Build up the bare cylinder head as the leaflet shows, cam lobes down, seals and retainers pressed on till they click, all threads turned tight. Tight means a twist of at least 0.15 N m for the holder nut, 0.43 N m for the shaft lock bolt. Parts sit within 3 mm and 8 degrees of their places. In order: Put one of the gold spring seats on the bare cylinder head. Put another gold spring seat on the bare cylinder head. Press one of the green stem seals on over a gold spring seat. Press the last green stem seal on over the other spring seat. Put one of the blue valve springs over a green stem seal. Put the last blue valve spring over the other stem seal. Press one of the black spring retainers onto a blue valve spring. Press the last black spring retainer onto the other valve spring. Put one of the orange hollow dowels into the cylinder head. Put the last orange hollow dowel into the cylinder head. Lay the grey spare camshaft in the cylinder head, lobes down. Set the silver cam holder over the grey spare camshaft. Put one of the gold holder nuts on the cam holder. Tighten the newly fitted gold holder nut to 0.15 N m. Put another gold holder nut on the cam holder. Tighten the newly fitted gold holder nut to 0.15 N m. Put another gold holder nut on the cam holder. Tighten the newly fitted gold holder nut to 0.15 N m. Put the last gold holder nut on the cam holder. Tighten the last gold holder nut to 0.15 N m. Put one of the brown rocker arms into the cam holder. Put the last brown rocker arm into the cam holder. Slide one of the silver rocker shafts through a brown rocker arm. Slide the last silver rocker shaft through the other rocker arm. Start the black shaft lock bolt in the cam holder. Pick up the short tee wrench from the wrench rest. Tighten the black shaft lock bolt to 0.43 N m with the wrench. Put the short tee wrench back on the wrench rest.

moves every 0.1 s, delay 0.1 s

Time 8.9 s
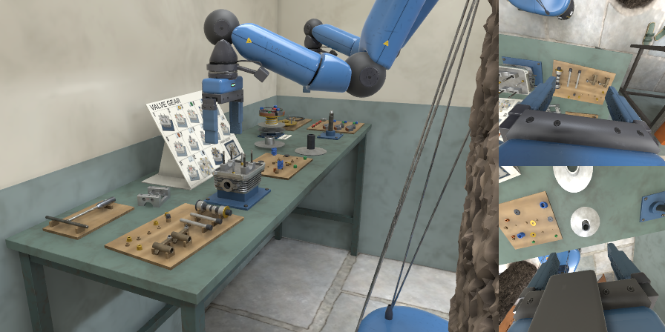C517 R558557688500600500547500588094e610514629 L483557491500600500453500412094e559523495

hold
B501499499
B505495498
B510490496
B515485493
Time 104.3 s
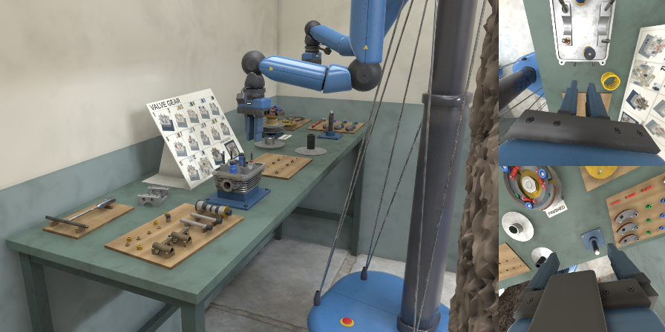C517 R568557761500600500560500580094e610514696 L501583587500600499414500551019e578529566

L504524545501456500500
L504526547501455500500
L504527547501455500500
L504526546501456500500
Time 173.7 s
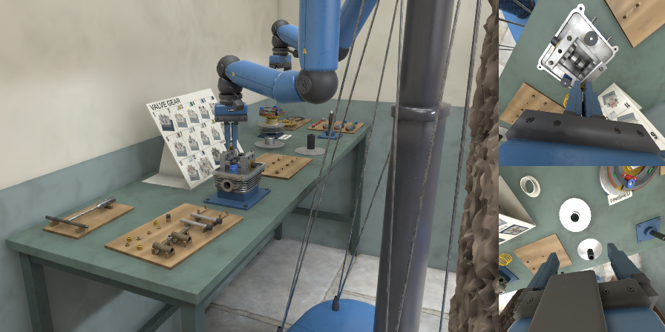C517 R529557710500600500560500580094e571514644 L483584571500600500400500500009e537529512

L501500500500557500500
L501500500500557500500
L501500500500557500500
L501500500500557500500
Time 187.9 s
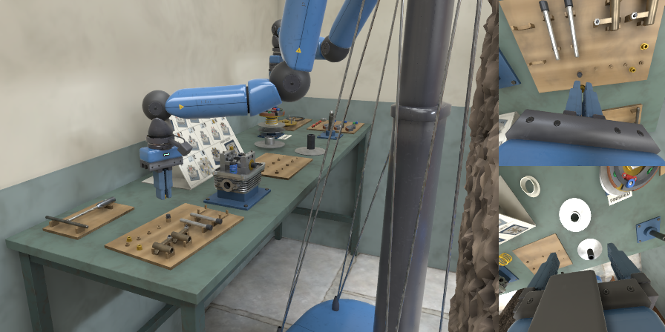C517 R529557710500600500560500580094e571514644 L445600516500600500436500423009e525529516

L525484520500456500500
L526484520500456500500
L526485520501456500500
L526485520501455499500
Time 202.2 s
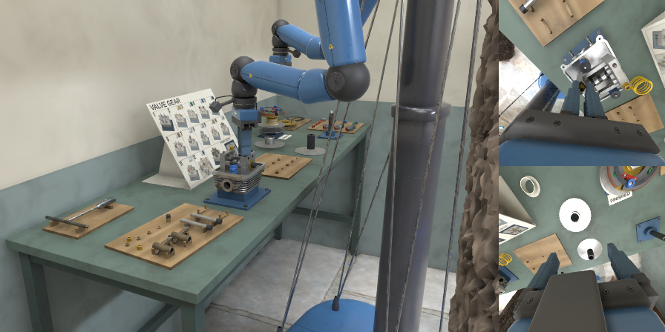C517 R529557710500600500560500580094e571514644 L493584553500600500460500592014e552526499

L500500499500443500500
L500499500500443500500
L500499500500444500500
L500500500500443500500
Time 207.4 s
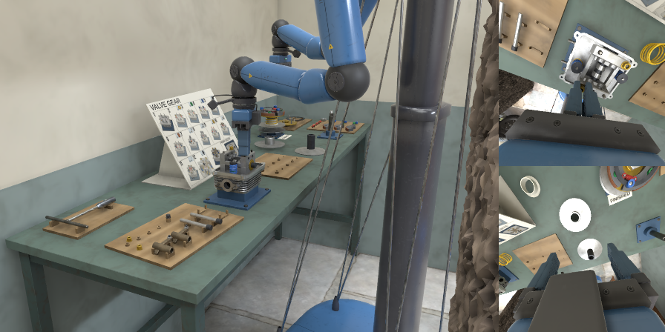C517 R529557710500600500560500580094e571514644 L493584553500600500530500595009e552526499

hold
hold
hold
L501500500500500500510
L501500500500500500505
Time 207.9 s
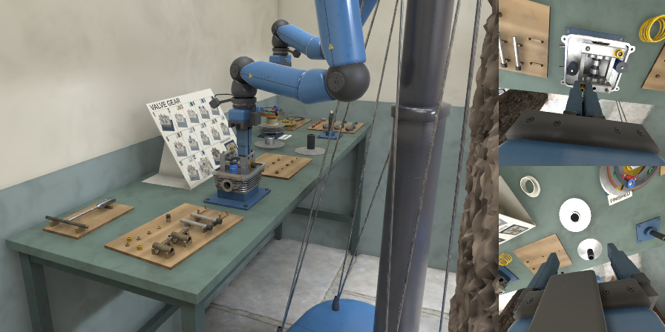C517 R529557710500600500560500580094e571514644 L493584553500600500548500588009e552526499

hold
hold
hold
hold
L500499500500487500500
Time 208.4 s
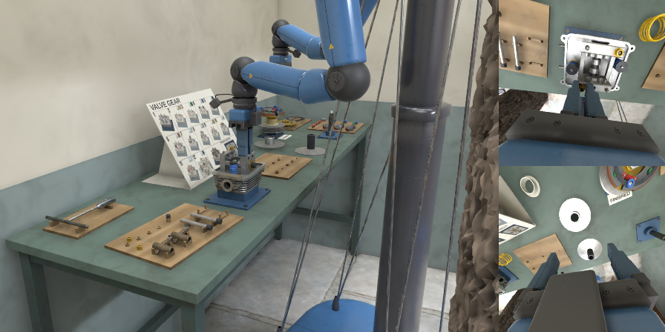C517 R529557710500600500560500580094e571514644 L494584553500600500548500588014e552526498

L500499500500464500500
L500500500500448500500
L500500500500444500500
L500500500500443500500
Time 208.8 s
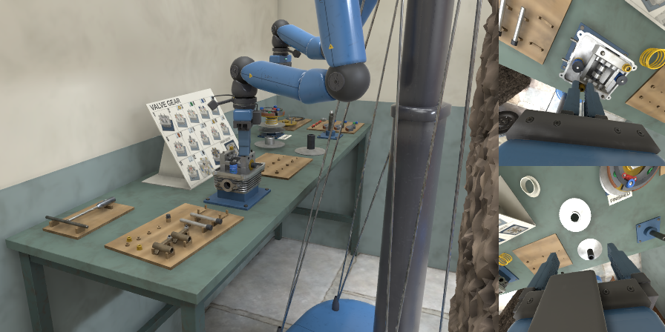C517 R529557710500600500560500580094e571514644 L494584553500600500502500600014e552526499

L500500500500443500500
L500500500500443500500
L500499500500443500500
L500499500500443500500
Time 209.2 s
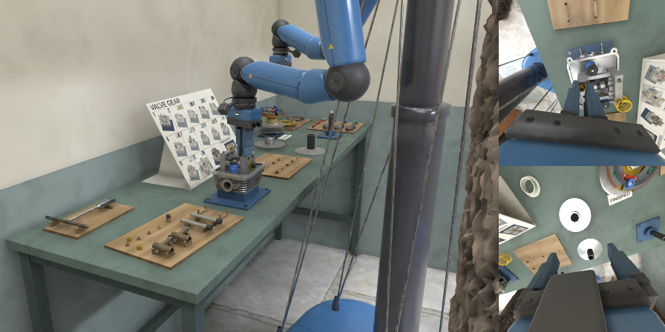C517 R529557710500600500560500580094e571514644 L494584553500600500418500557014e552526499

L500500500500443500500
L500500500500444500500
L500500499500444500500
L500500499500443500500
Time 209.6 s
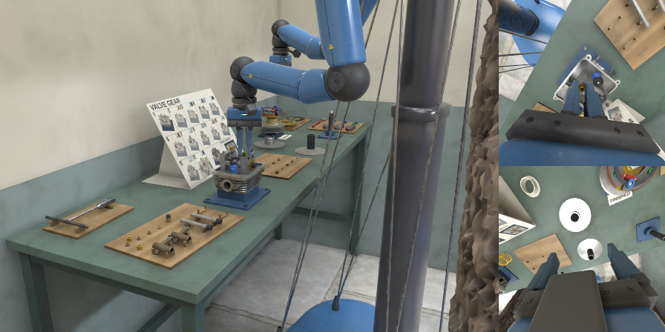C517 R529557710500600500560500580094e571514644 L493584553500600500401500485014e552526499

L500500500500443500500
L500500500500443500500
L500499500500443500500
L500499500500443500500
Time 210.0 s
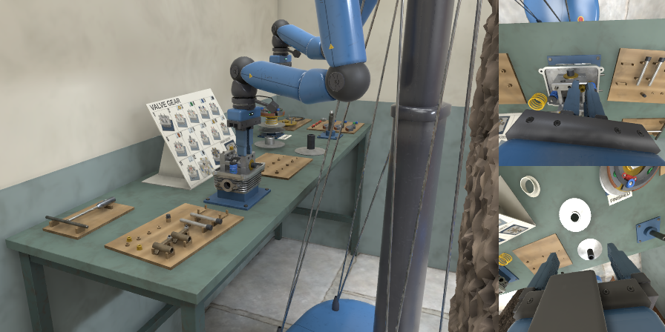C517 R529557710500600500560500580094e571514644 L493584553500600500448500415014e552526499

L500500500500443500500
L501500500500443500500
L501500500500443500500
L500500500500444500500
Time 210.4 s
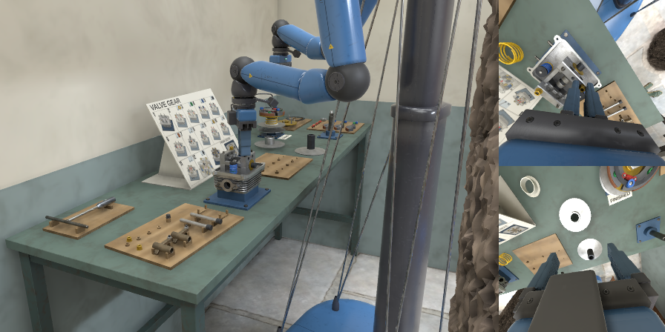C517 R529557710500600500560500580094e571514644 L493584553500600500532500405014e552526499

L500500500500444500500
L500500500500443500500
L500500500500443500500
L500499500500456500500
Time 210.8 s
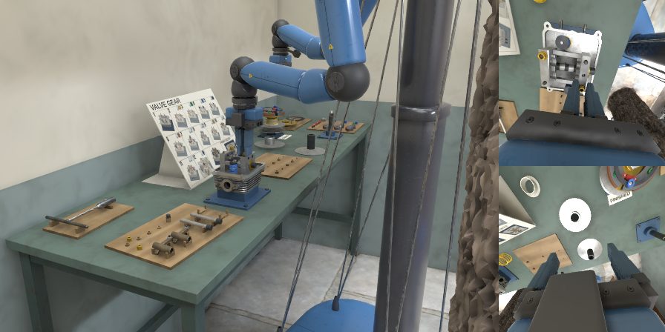C517 R529557710500600500560500580094e571514644 L494584553500600500593500464014e552526499

L500499500500479500500
hold
hold
L500500500500501500486
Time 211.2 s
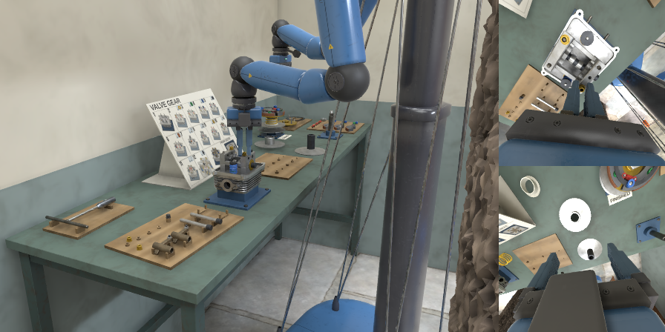C517 R529557710500600500560500580094e571514644 L493584553500600500600500503014e552526499

hold
hold
hold
L501500499500504500500
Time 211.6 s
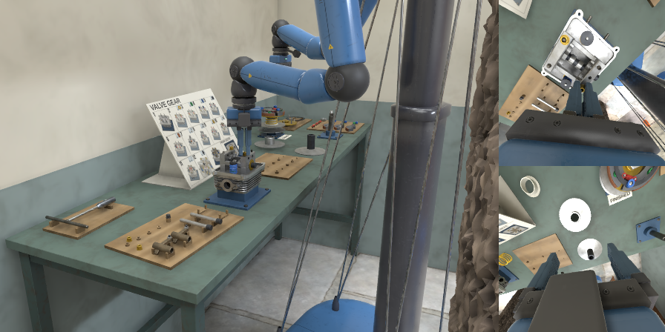C517 R529557710500600500560500580094e571514644 L493584553500600500600500503009e552526499

L501500499500524500500
L501500499500545500500
L500500500500555500500
L500500500500557500500
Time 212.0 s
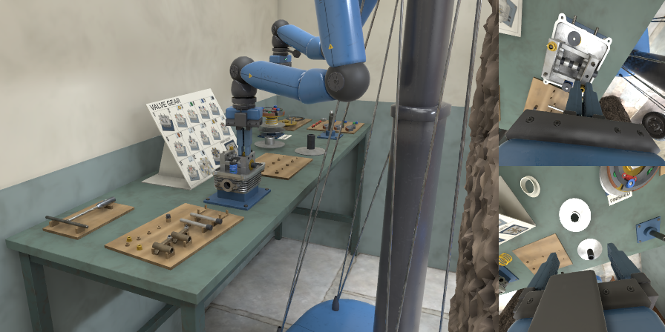C517 R529557710500600500560500580094e571514644 L493584553500600500595500467009e552526499

L500500500501557500500
L500500500500557500500
L500500500500557500500
L500500500500556500500
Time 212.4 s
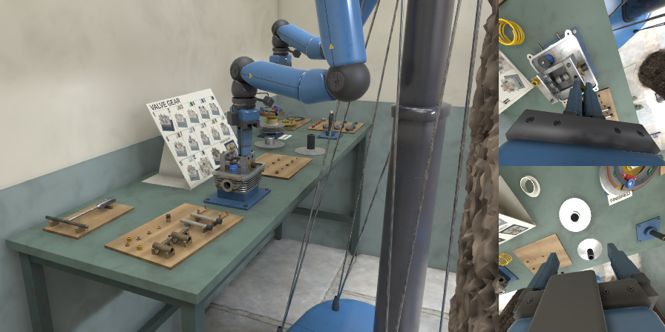C517 R529557710500600500560500580094e571514644 L494584553500600500535500406009e552526499

L500500500500557500500
L500500500500557500500
L500500500500557500500
L500500500500557500500
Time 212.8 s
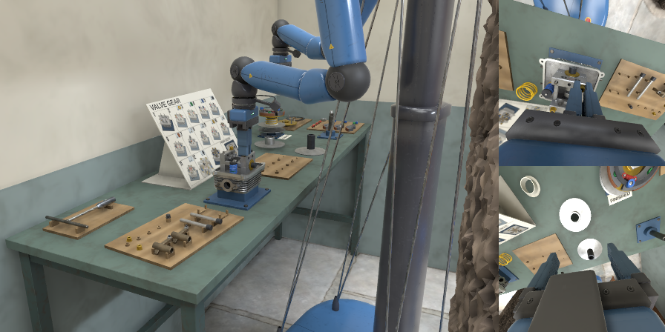C517 R529557710500600500560500580094e571514644 L494584553500600500442500418009e552526498

L500500501500557500500
L500500501500557500500
L500500501500557500500
L500500501500557500500
